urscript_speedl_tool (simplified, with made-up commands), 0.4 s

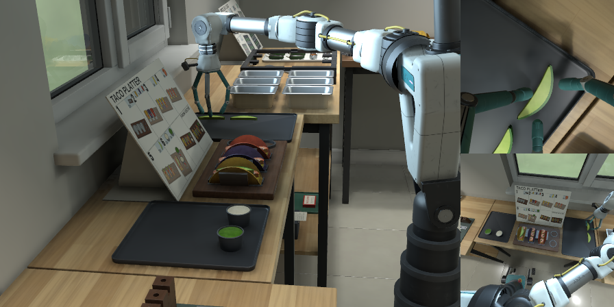R -90 585 1917, 0 100 0, 12 0 99, 46, tips 0 -13 200, 33 19 200, -32 19 200. Camera 614, -2 36 93, 100 4 0

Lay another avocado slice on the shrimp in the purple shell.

speedl(in_tool([0.000, 0.000, 0.020, 0.00, 0.00, 0.00]), a=5)
rq_move(187)
set_thumb([0.000, 0.000, 0.000])
set_index([0.000, 0.000, 0.000])
set_middle([0.000, 0.000, 0.000])
